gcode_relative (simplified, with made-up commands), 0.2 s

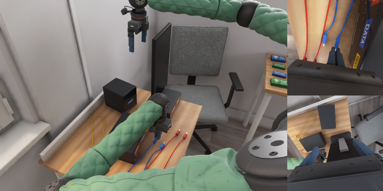R 849 -55 1150, 3 3 -100, 43 -90 -1, 110. L 591 31 794, -1 0 -100, 94 34 0, 3. Base. Camera 89 499 1596, 62 -47 -63, -61 -79 -1

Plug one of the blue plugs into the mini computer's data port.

T1 G91 G1 X-25.5 Y20.0 Z31.4 A2.2 B-2.1 C-2.1 S107.0
T2 G91 G1 X-1.1 Y0.3 Z13.9 A-2.3 B1.1 C1.0 S0.0
